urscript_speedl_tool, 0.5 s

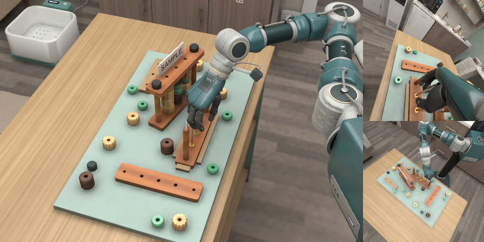R 63 923 885, 0 100 0, -73 0 -69, 30, tips 15 24 125, 24 69 126, 6 70 126, -10 40 67, -22 39 60. Base. Camera 1064, 0 72 69, 100 0 0

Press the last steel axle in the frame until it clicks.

speedl(in_tool([0.001, -0.001, -0.003, 0.00, 0.00, 0.00]), a=5)
rq_move(175)
set_thumb([0.000, 0.000, 0.000])
set_index([0.000, 0.000, 0.000])
set_middle([0.000, 0.000, 0.000])
set_ring([0.000, 0.000, -0.002])
set_little([0.000, 0.000, 0.000])
set_base([0.000, 0.000, 0.000])
